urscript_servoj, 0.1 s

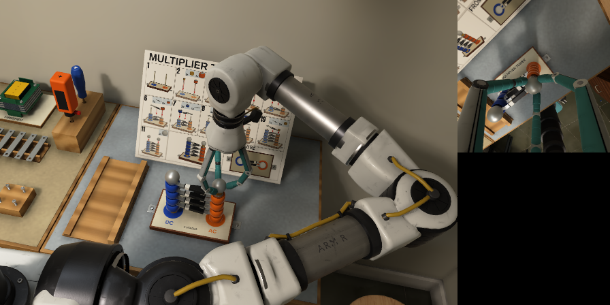R joints 107 66 -88 119 -80 98 37, 417 -240 156, 0 1 -100, -96 -29 0, 26, tips 0 -19 198, 18 4 199, -14 15 199. Torso joints 272. Base. Camera -137 -253 870, 68 0 -74, 10 -99 9
servoj([1.8666, 1.1466, -1.5388, 2.0742, -1.4023, 1.7125, 0.6468])
rq_move(218)
set_thumb([0.000, -0.019, 0.198])
set_index([0.018, 0.004, 0.199])
set_middle([-0.014, 0.015, 0.199])
set_torso([0.272])
set_base([0.000, 0.000, 0.0000])

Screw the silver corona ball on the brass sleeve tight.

servoj([1.8671, 1.1457, -1.5395, 2.0774, -1.4011, 1.7106, 0.8514])
rq_move(239)
set_thumb([0.001, 0.000, 0.192])
set_index([-0.017, 0.008, 0.187])
set_middle([0.002, -0.019, 0.187])
